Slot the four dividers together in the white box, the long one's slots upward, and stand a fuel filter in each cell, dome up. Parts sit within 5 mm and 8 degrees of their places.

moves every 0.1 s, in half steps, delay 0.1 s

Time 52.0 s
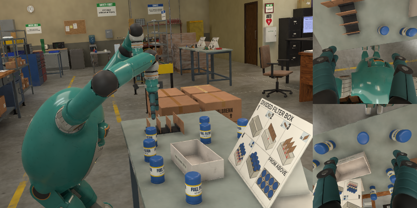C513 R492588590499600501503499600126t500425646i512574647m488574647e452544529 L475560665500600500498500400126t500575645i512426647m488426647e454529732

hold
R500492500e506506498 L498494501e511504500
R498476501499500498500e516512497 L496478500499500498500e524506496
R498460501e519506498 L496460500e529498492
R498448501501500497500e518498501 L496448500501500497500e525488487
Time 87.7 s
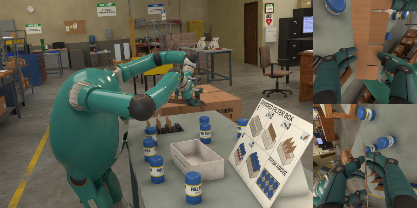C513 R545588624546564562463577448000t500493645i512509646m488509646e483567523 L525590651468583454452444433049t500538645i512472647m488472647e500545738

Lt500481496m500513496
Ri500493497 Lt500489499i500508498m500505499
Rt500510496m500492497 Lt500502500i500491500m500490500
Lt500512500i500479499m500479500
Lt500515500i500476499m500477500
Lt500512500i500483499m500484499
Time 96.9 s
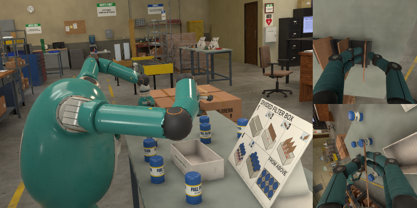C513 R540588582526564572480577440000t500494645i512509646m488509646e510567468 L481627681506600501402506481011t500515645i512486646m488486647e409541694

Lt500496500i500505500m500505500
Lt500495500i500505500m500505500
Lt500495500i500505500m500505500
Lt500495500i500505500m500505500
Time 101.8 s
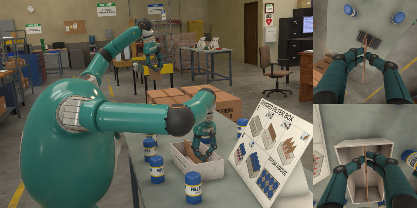C513 R539625539494600499404494473000t500494645i512509646m488509646e512566472 L497552674518597514417523449000t500508645i512493646m488493646e427533691

R500514500
hold
R500504500t500509496i500493498
hold
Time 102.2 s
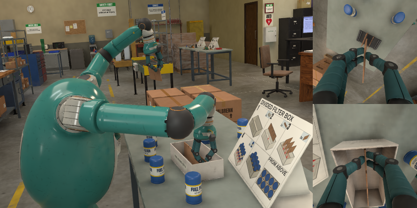C513 R539628539494600499404494473000t500494645i512509646m488509646e511568472 L497552674518597514417523449000t500508645i512493646m488493646e426533691

L500500500
L501502497
L507508482498492501500
L516518462498484501500
L528530438496476502500
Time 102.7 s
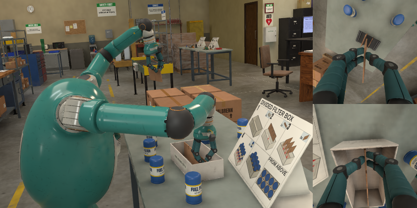C513 R539628539494600499404494473000t500494645i512509646m488509646e511568472 L498554670517597514420522444000t500508645i512493646m488493646e429533691

L534540418496468502500
L536544408494464502500
L537546405494462501500
L538546407494462501500e573494466
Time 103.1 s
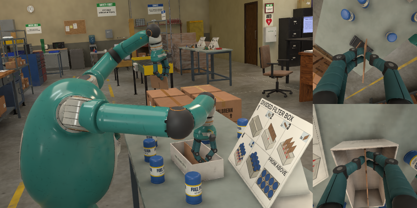C513 R539628539494600499404494473000t500494645i512509646m488509646e511568472 L506564652512598515437519425000t500508645i512493646m488493646e445534686

L538546407494462501500e566484461
L538544407493462499500e566488456
L538544407493462499500e571498452
L538546407493462499500
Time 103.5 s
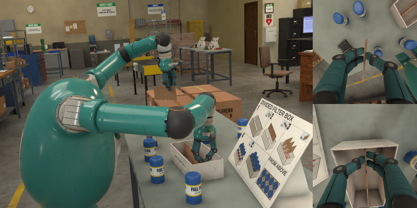C513 R539627539494600499404494473000t500494645i512509646m488509646e511568472 L513572634508599514457516411000t500508645i512493646m488493646e456532680

L537546405493462499500
L538544407493462499500
L538546407495462498500
L536546408494464496500
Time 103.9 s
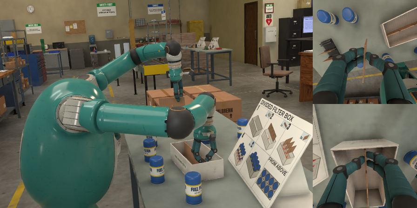C513 R539628539494600499404494473000t500494645i512509646m488509646e511568472 L523584611505599512488512401000t500508645i512493646m488493646e475535664

L536544408494464496500
L538546407494462496500
L536548408494462496500e545514422
L533546416496468495500
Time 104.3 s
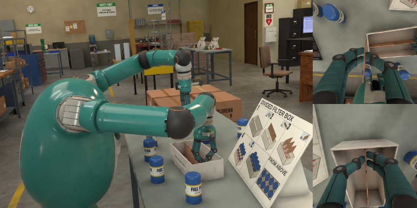C513 R539628539494600499404494473000t500494645i512509646m488509646e511568472 L530594591504599509516508402000t500508645i512493646m488493646e486538648

L529542426497474497500
L520534450497486499500
L511524471499496498500
L506514489
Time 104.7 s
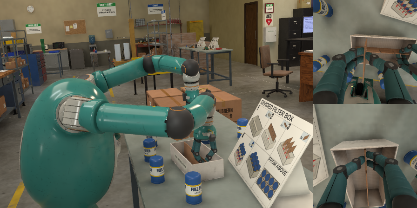C513 R539628539494600499404494473000t500494645i512509646m488509646e511568472 L535601580504600509528507404000t500508645i512493646m488493646e491541638

L503510497499500498500
hold
L500502500
hold
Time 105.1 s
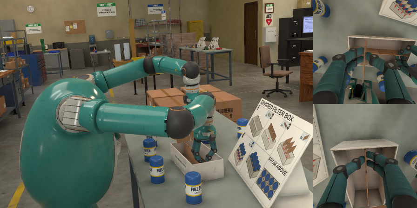C513 R539627539494600499404494473000t500494645i512509646m488509646e511568472 L535603579505600508528506404000t500508645i512493646m488493646e491543636

hold
L496508506503498501500
L494516511
L495520509
L497518503
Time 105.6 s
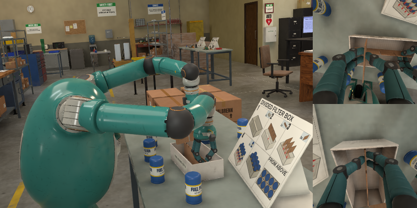C513 R539628539494600499404494473000t500494645i512509646m488509646e511568472 L535605580505599509529508405000t500508645i512493646m488493646e491543637

L500520500
L502520499
L500518500
L499516498501500502500
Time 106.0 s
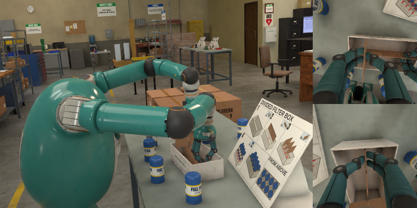C513 R539628539494600499404494473000t500494645i512509646m488509646e511568472 L534609580505599510529508405000t500508645i512493646m488493646e492546638

L502524499499500507500
L505536502498500510500
L505544502497500508500
L503548501498500505500
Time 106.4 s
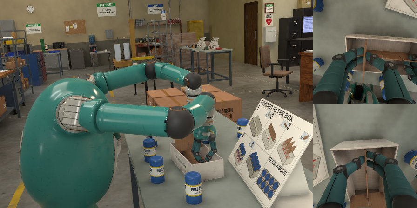C513 R539628539494600499404494473000t500494645i512509646m488509646e511568472 L535615580500600509529508405000t500508645i512493646m488493646e493549637

L502548499
L502548499
L500538500
Rt500507497i500494498m500493497 L500528500t500490496i500508497m500509497
